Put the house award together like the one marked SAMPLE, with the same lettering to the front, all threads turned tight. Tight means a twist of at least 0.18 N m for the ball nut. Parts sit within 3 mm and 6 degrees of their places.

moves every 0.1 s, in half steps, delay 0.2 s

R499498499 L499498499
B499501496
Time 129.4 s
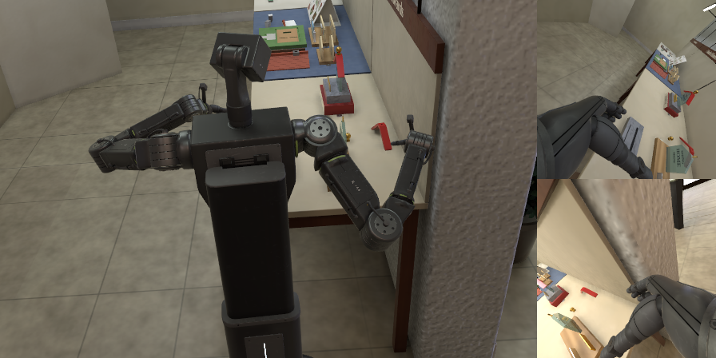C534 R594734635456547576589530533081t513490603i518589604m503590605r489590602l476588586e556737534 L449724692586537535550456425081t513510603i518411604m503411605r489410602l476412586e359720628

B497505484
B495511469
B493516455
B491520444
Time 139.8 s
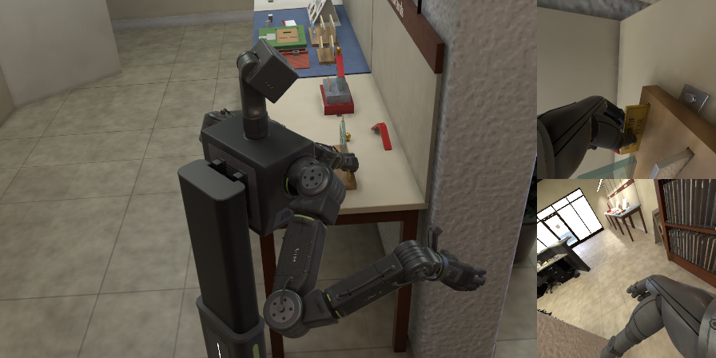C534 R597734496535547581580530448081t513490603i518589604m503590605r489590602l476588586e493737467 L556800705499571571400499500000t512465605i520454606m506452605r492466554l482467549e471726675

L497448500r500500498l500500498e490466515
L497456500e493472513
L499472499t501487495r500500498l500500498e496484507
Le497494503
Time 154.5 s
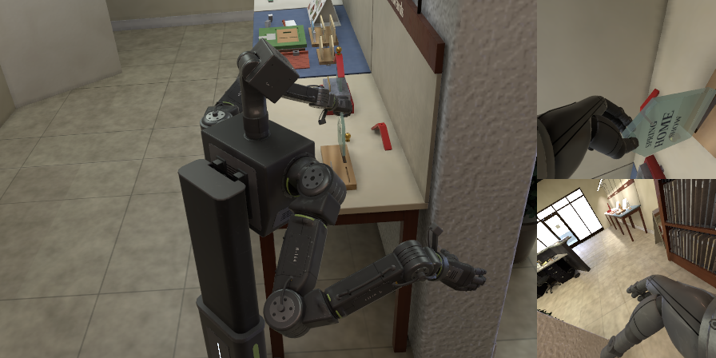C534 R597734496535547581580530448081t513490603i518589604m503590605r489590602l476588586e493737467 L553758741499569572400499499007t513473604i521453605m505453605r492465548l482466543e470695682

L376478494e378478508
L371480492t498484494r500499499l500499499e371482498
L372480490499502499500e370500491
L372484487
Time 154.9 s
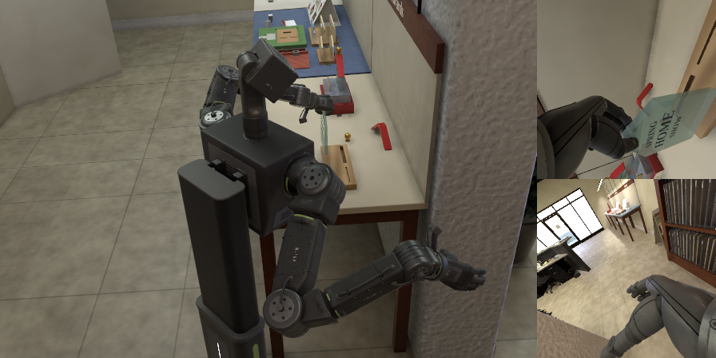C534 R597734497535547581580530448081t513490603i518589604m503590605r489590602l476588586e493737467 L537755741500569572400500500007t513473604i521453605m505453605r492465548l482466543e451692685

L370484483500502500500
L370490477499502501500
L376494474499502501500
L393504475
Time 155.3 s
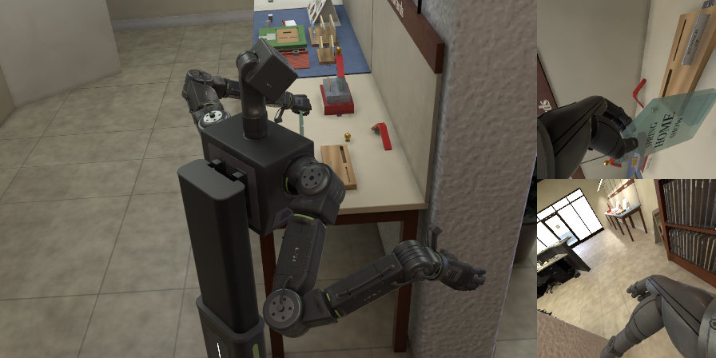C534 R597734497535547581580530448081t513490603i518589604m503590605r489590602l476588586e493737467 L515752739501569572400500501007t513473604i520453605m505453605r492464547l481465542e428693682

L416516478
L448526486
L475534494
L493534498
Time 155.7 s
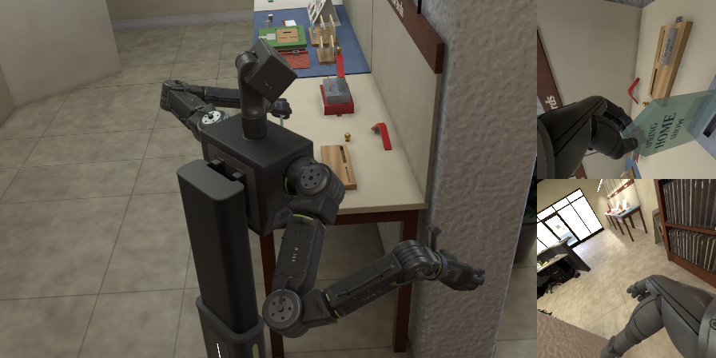C534 R597734496535547581580530448081t513490603i518589604m503590605r489590602l476588586e493737467 L496753735502569572400500502007t512473604i520453605m505453605r492464547l482465542e410696674

L500530497
L500518497
L499508496500502500500
hold
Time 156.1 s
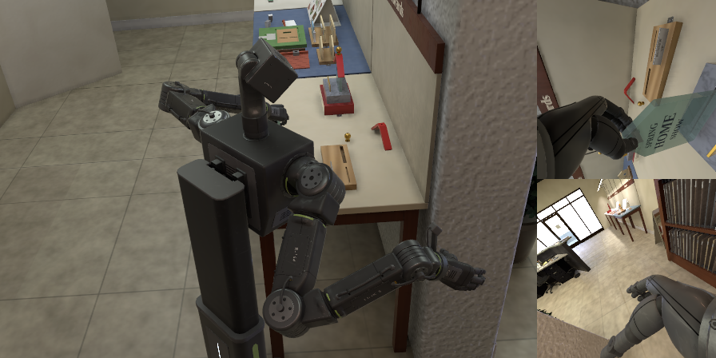C534 R597734497535547581580530448081t513490603i518589604m503590605r489590602l476588586e493736467 L493759734501570572400500502007t512473604i520453605m505453605r492464547l482465542e409697673

hold
hold
hold
hold
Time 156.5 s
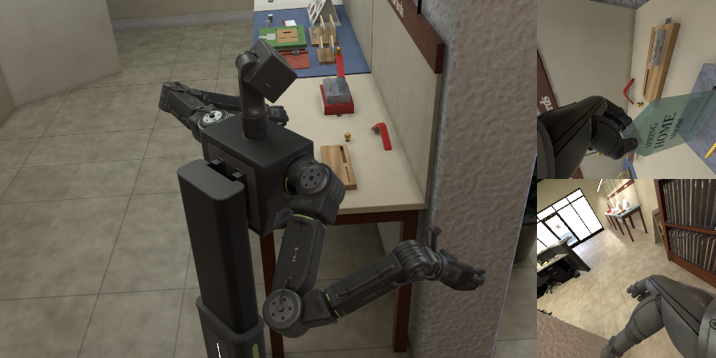C534 R597734497535547581580530448081t513490603i518589604m503590605r489590602l476588586e493736467 L493760734502570572400500503007t512473604i520453605m505453605r492464547l482465542e409697673

hold
L501496499
hold
hold
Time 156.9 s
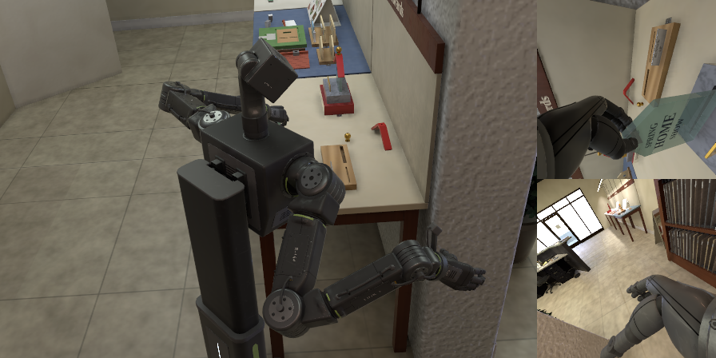C534 R597734497535547581580530448081t513490603i518589604m503590605r489590602l476588586e493737467 L493760734502570572400500503007t512473604i520453605m505453605r492464547l482465542e409697673

hold
L506500497500496500500
L511504497500494500500
L514506498500492500500
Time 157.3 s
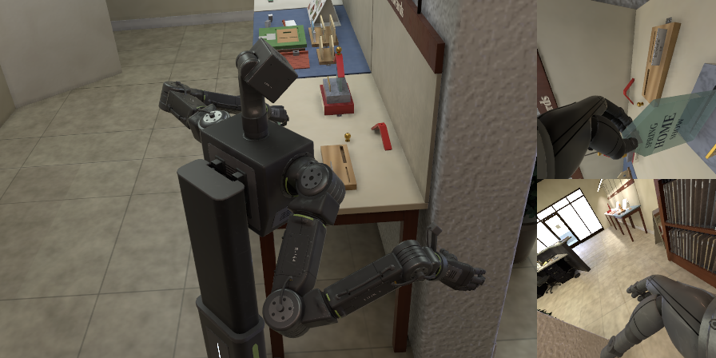C534 R597734497535547581580530448081t513490603i518589604m503590605r489590602l476588586e493737467 L493760734502570572400500503007t512473604i520453605m505453605r492464547l482465542e409697674

L514506498
L510502496501496499500
hold
hold
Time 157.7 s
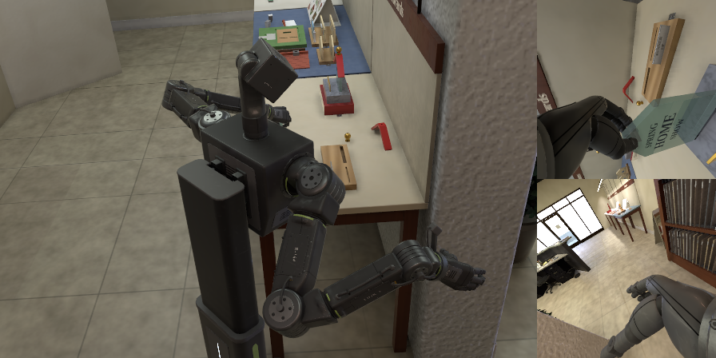C534 R597734497535547581580530448081t513490603i518589604m503590605r489590602l476588586e493737467 L496761734499570572400500499007t512473604i520453605m505453605r492464547l482465542e412697675

hold
hold
hold
L497496497
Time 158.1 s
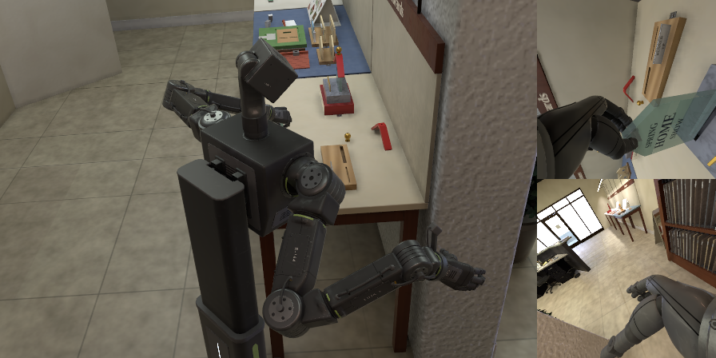C534 R597734497535547581580530448081t513490603i518589604m503590605r489590602l476588586e493737467 L496761734499569572400500498007t512473604i520453605m505453605r492464547l482465542e413697675

L496498498
L496502498499500501500
L496508498
L497510497
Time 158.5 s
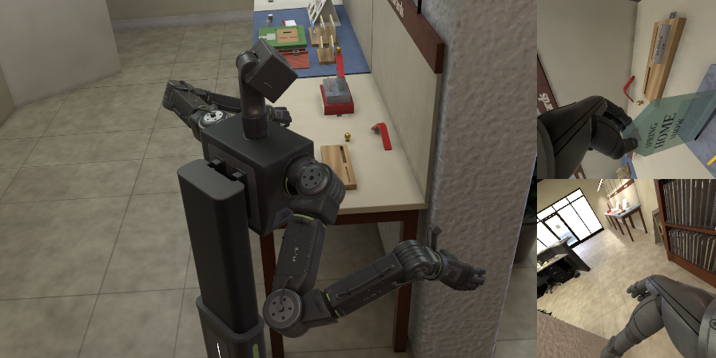C534 R597734497535547581580530448081t513490603i518589604m503590605r489590602l476588586e493737467 L496761734499569572400500498007t512473604i520453605m505453605r492464547l482465542e412697675

L500512497
hold
hold
hold
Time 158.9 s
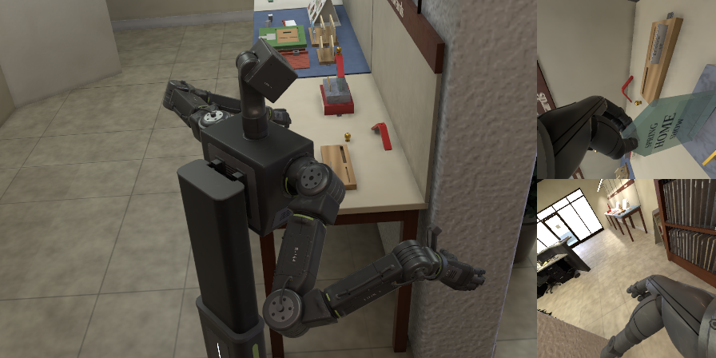C534 R597734497535547581580530448081t513490603i518589604m503590605r489590602l476588586e493737467 L495764734499570571400500498007t512473604i520453605m505453605r492464547l482465542e413697675

hold
L494502494504500499500t501484495i497509497m500509496
L492506491507500496500
L489510488507500493500
L492514488507500493500
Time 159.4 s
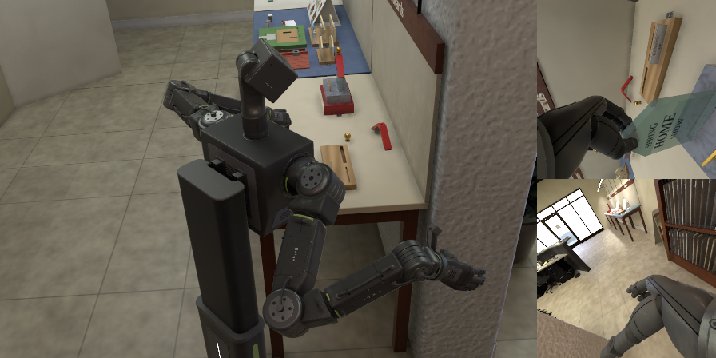C534 R597734497535547581580530448081t513490603i518589604m503590605r489590602l476588586e493736467 L495764734499570572400500498007t512473604i520453605m505453605r492464547l482465542e413698676

L493518490
L497522494t500487496i499506498m499506497
Lt500496499i500502499m500502499
L500508497t500501500i500499500m500499500
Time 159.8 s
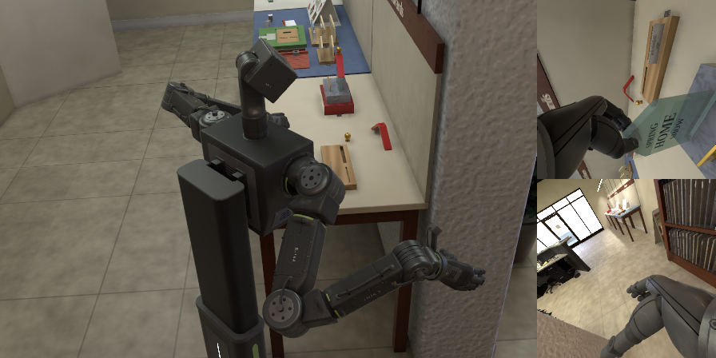C534 R597734497535547581580530448081t513490603i518589604m503590605r489590602l476588586e493736467 L494766733501567574400503498007t513473604i519454605m506453606r492464547l482465542e412699675

Lt500501500i500499500m500499500
Lt500502500i500498500m500498500
Lt501502500i500497500m500498500
Lt501505500i500493500m500493500r500501501l500501501
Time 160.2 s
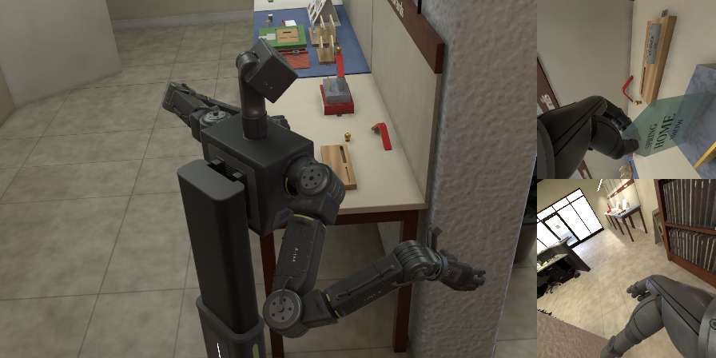C534 R597734496535547581580530448081t513490603i518589604m503590605r489590602l476588586e493736467 L494768732501566575400504498010t512475605i519452605m506452606r492464547l482465542e412699675

Lt500505500i500492500m500491500l501502502
Lt500503500m499493500r500502505l500501503
Li501496500r500501504l501501505
Lt500499500
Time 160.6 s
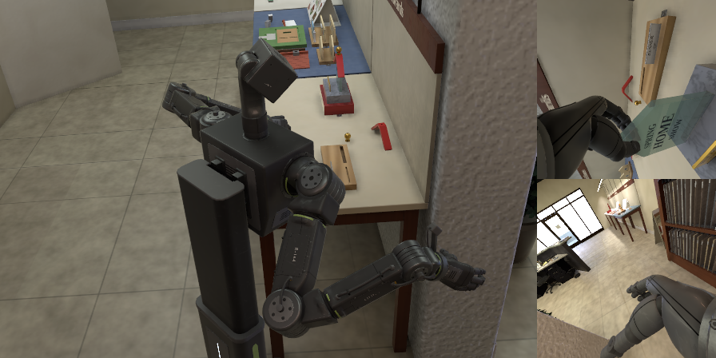C534 R597734496535547581580530448081t513490603i518589604m503590605r489590602l476588586e493737467 L494769732501566575400504498020t513479605i519446605m506446606r492465547l482466543e412699675

Lr500501504l500500503
Lr500501504
Ll500500501
Ll500500501
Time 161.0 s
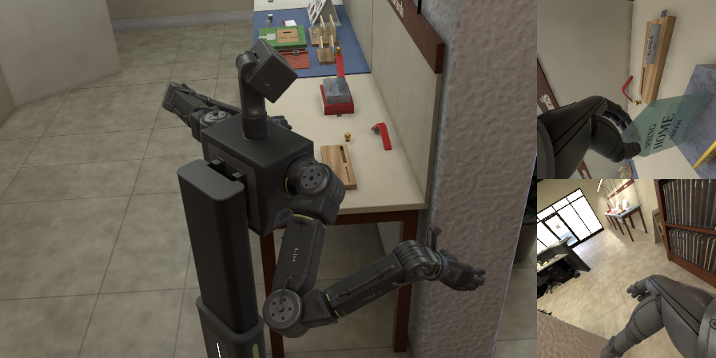C534 R597734496535547581580530448081t513490603i518589604m503590605r489590602l476588586e493737467 L494769732501566575400504498024t513479605i520443605m506442606r492466552l482467548e412699675

Ll501501502
Ll500500501
Ll500500501
hold
L500492494t500504500i500496500m500496500
L499478484
L488464473
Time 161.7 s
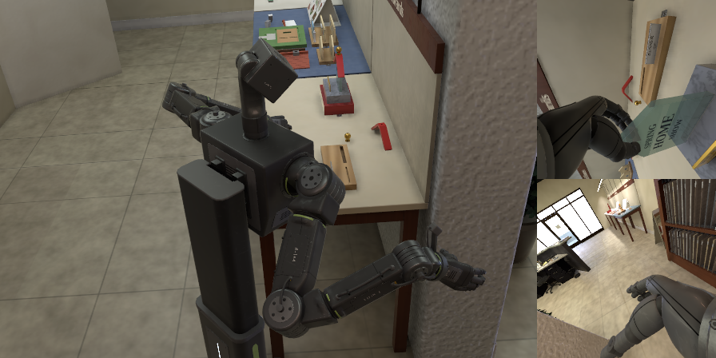C534 R597734496535547581580530448081t513490603i518589604m503590605r489590602l476588586e493737467 L494769732501566575400504498024t513479605i520442605m506442606r492467555l482467550e412699675

L467454460
L440458455
L416474458
L410488467
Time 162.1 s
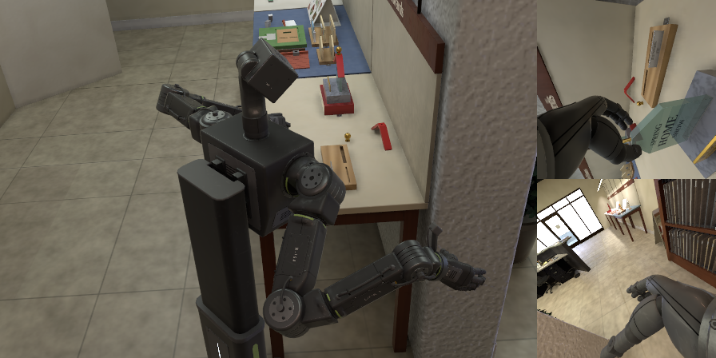C534 R597734497535547581580530448081t513490603i518589604m503590605r489590602l476588586e493737467 L491763728501566575400503498032t512483605i520439605m506439606r492467555l482467550e407699672

L426498477
L451500486
hold
hold
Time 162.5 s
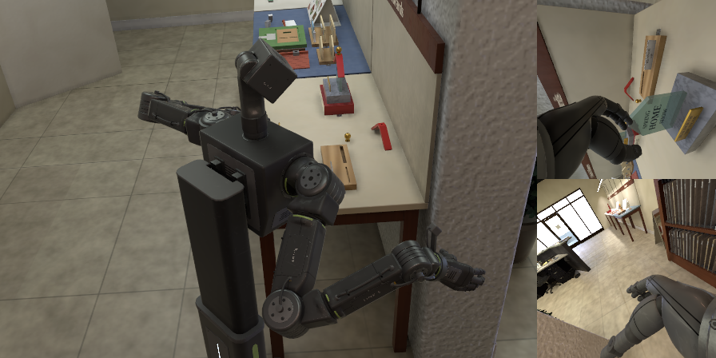C534 R597733496535547581580530448081t513490603i518589604m503590605r489590602l476588586e493737467 L477761722501566575400504498032t512483605i520439605m506439606r492467555l482467550e394699661

hold
hold
hold
hold
hold
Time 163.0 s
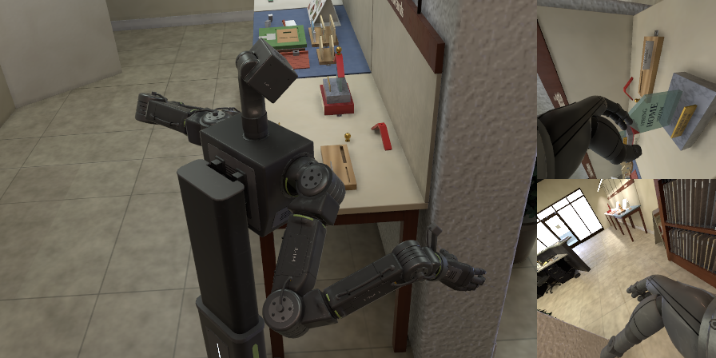C534 R597734496535547581580530448081t513490603i518589604m503590605r489590602l476588586e493737467 L475761721501566575400504498032t512483605i520439605m506439606r492467555l482467550e392699659

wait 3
B499502499
B496509497
B491520494
L494502503 B486530492
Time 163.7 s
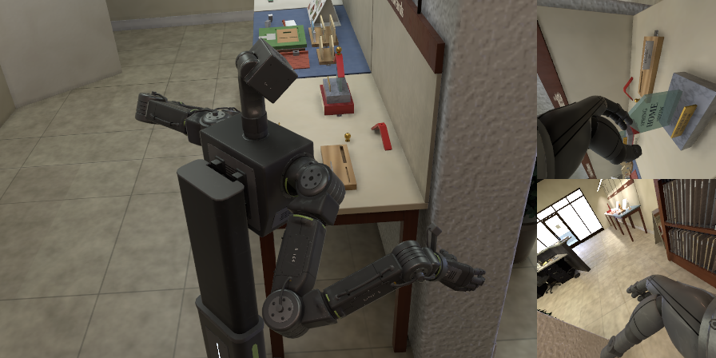C534 R597734496535547581580530448081t513490603i518589604m503590605r489590602l476588586e493737467 L475761722501566575400504498032t512483605i520439605m506439606r492467555l482467550e392699659

B482539489
B479546486
B477553484
B475557483
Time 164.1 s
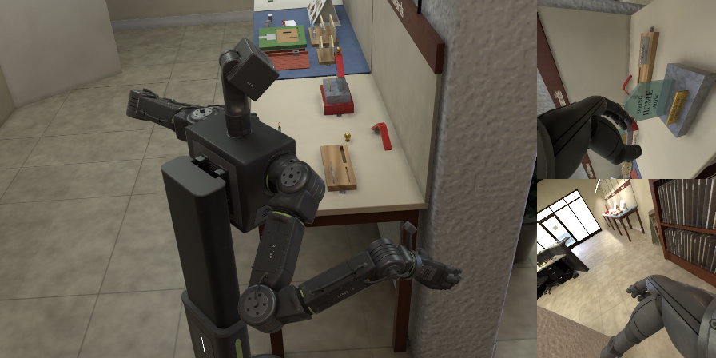C534 R581734499538547580578530445081t513490603i518589604m503590605r489590602l476588586e479736472 L466761728503566575400504501032t512483605i520438605m506439606r492467555l482467550e383699667

B473560483
B473561483
B473560482
B475557483
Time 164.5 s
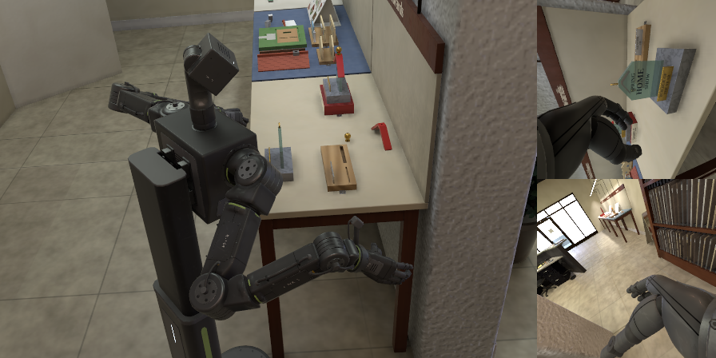C534 R553734506542547578575530441081t513490603i518589604m503590605r489590602l476588586e451736484 L450761740507566575400504506032t512483605i520438605m506439606r492467555l482467550e365699683

B477552485
B479546487
B482538489
B487529491
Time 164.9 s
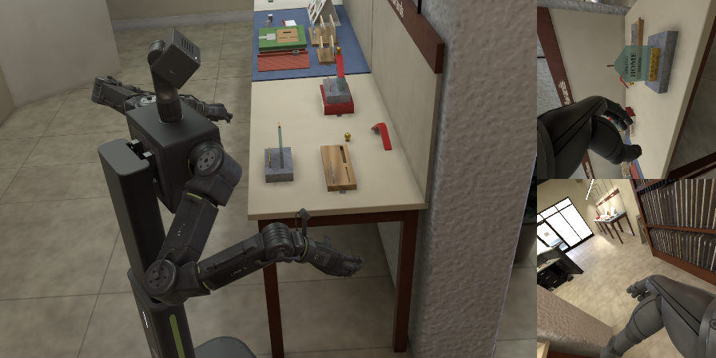C534 R526733514546547575573529438081t513490603i518589604m503590605r489590602l476588586e424737497 L435761753511566574401504511032t512483605i520438605m506439606r492467555l482467550e347699700

B492519494
B496509497
B499504498
B500505495
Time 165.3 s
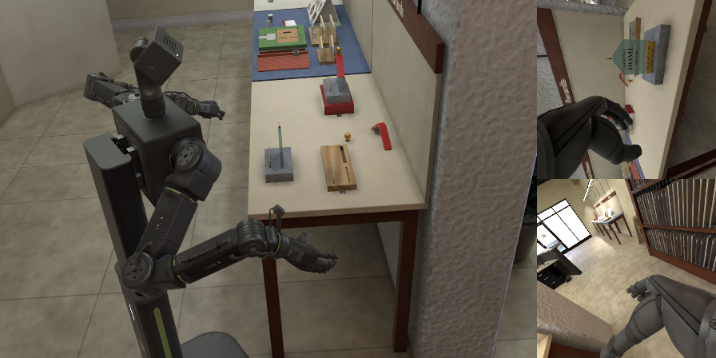C534 R514733518547547574571529436081t513490603i518589604m503590605r489590602l476588586e409737504 L428761759513566574401504513032t512483605i520438605m506439606r492467555l482467550e338699710

B500510490
B499515486
B498520482
B498524477
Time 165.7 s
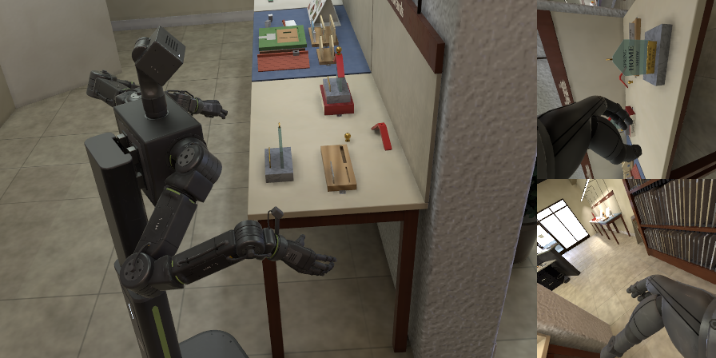C534 R513734517549547574569530435081t513490603i518589604m503590605r489590602l476588586e406737506 L432760760514566574401503516032t512483605i520438605m506439606r492467555l482467550e338699713

B499529473
B499533469
B499537465
B498541461
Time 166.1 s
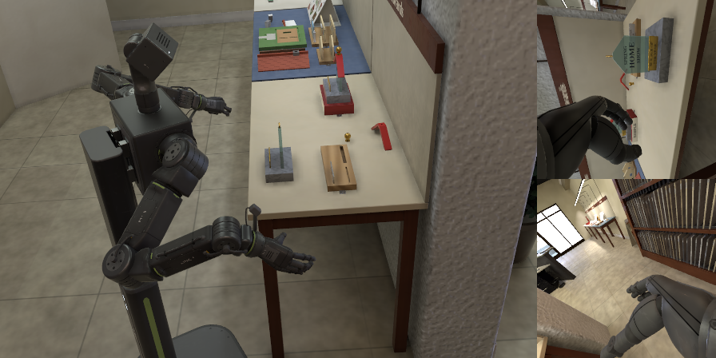C534 R501734519553547570566530431081t513490603i518589604m503590605r489590602l476588586e394736515 L435761766519566573402504522032t512483605i520438605m506439606r492467555l482467550e340699725

B498545458
B498549455
B499552452
B499555448
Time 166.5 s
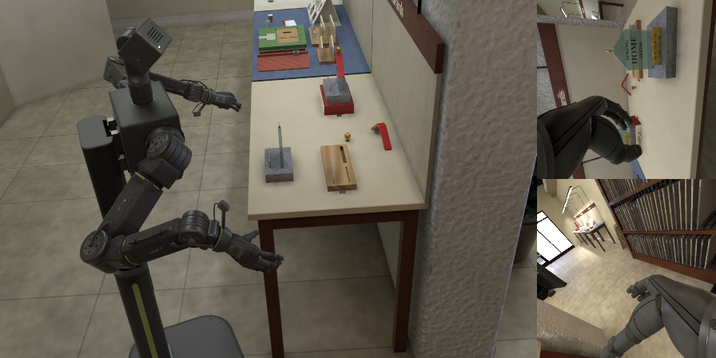C534 R480734523562547563556530423081t513490603i518589604m503590605r489590602l476588586e375737531 L447761777528566570406504534032t512483605i520438605m506439606r492467555l482467550e346699746

B499558446
B499560444
B499562441
B499565439
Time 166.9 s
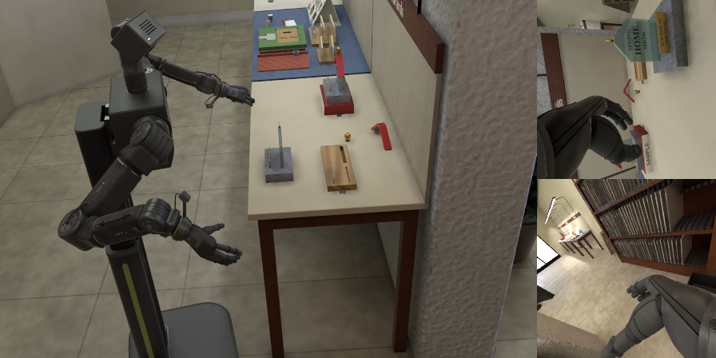C534 R455734532571547552543530415081t513490603i518589604m503590605r489590602l476588586e353737555 L462761788538566564413504548032t512483605i520438605m506439606r492467555l482467550e357699772

B499566438
B499567437
B499568436
B499569436
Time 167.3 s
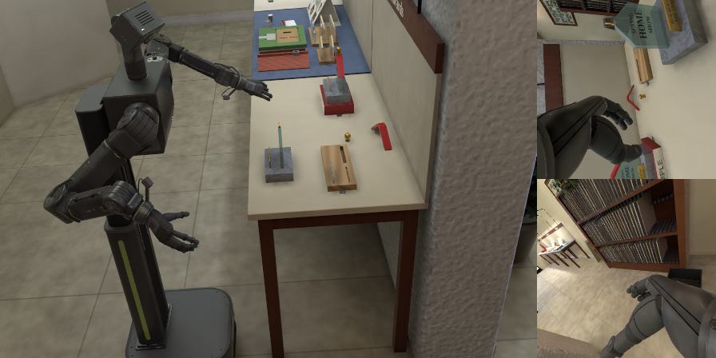C534 R428733547579547538527530408081t513490603i518589604m503590605r489590602l476588586e333737588 L482761798550566556423504564032t512483605i520438605m506439606r492467555l482467550e376699801

B499569436
B499569435
B499569435
B499568436
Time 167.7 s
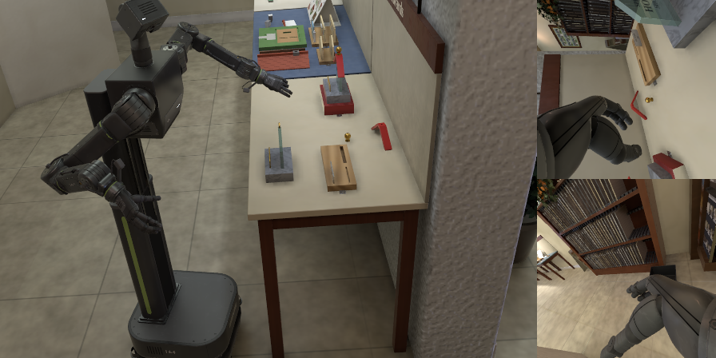C534 R403733569585547522508530405081t513490603i518589604m503590605r489590602l476588586e317737627 L504761804560566545437504577032t512483605i520438605m506439606r492467555l482467550e401699827

B499567438
B499566439
B499564440
B499562441
